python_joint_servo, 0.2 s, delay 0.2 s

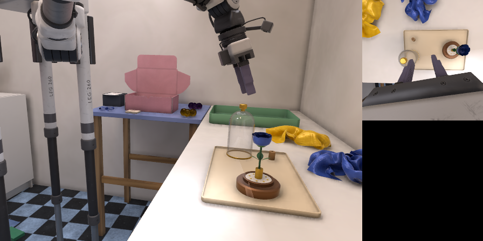R joints 34 110 -88 112 -87 72 44, 719 222 209, 30 17 -94, 58 -81 4, 44. Torso joints 635. Camera 954 -413 263, -56 80 -21, 82 58 3
arm.servo_j([0.594, 1.913, -1.528, 1.950, -1.511, 1.249, 0.776])
arm.gripper.move(0.044)
torso.move(0.635)

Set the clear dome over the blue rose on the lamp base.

arm.servo_j([0.513, 1.872, -1.530, 2.087, -1.727, 1.234, 1.140])
